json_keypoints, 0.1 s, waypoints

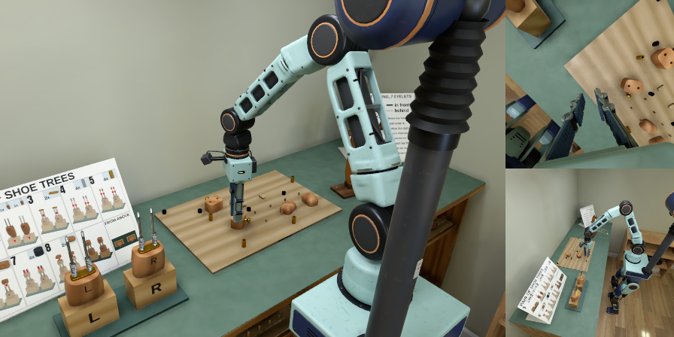R 484 19 152, -1 1 -100, 93 -38 -1, 26. Base. Camera -309 594 811, 69 -55 -47, -61 -79 3
{"arm": {"points": [485.4, 17.5, 272.0, 463.1, 27.2, 152.2, 505.6, 10.0, 151.7]}, "base": [0.0, 0.0, 0.000]}

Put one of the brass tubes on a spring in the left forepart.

{"arm": {"points": [486.2, -16.1, 221.6, 464.9, -6.5, 101.7, 507.4, -23.8, 101.6]}, "base": [0.0, 0.2, 0.000]}
